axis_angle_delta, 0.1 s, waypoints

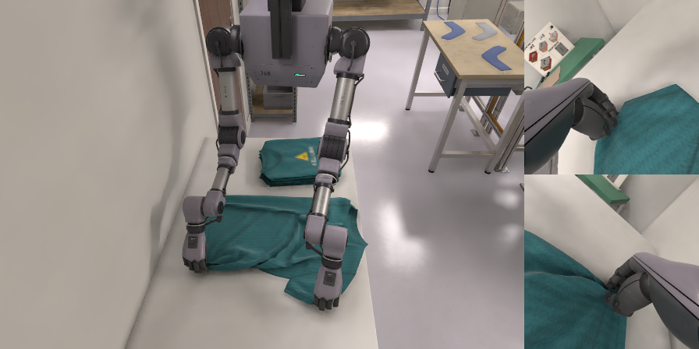R 573 -209 814, 1 0 -100, 99 17 1, 0, tips 15 43 121, 21 58 125, 5 58 125, -12 56 123, -30 55 109. L 624 212 815, 1 0 -100, -100 9 -1, 0, tips 14 -46 121, 21 -56 124, 5 -56 124, -11 -54 122, -30 -55 109. Base. Camera 1183 217 1868, -71 -21 -67, -23 97 -6

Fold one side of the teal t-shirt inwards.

right position: -0.2 0.0 -0.4; rotation: -0.25 0.97 0.02 0.5; thumb: 0.6 3.5 -2.0; index: -0.2 -2.5 -1.1; middle: 0.0 -1.2 -0.5; ring: 0.0 -0.4 -0.1; little: 0.0 -0.1 0.0
left position: -0.3 0.0 -0.4; rotation: 0.18 0.98 0.00 0.4; thumb: 0.7 -3.3 -2.1; index: -0.2 2.2 -1.0; middle: 0.0 1.1 -0.5; ring: 0.0 0.2 0.0; little: 0.0 0.2 0.0
base: 0.0 0.0 0.0
